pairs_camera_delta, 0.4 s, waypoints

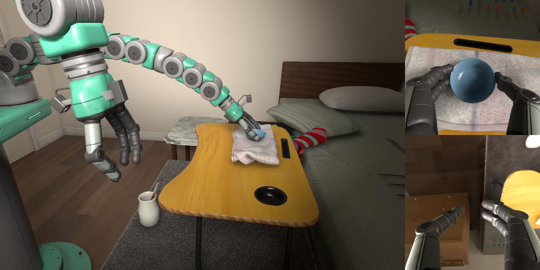R -134 48 423, 22 91 34, 18 -38 91, 34, tips 0 -26 145, 12 25 146, -12 25 147. L 203 -9 970, 71 68 19, -13 39 -91, 70, tips 0 46 145, 12 -42 147, -12 -40 147. Camera 661, -1 -92 -38

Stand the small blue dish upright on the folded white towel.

R: position x=+0 y=+0 z=+0 grip=+1 thumb thumb_x=+0 thumb_y=+0 thumb_z=+0 index index_x=+0 index_y=+1 index_z=+0 middle middle_x=+0 middle_y=+0 middle_z=+0 | L: position x=+0 y=+0 z=+0 grip=+11 thumb thumb_x=+0 thumb_y=+7 thumb_z=+0 index index_x=+0 index_y=-8 index_z=+0 middle middle_x=+0 middle_y=-8 middle_z=+0
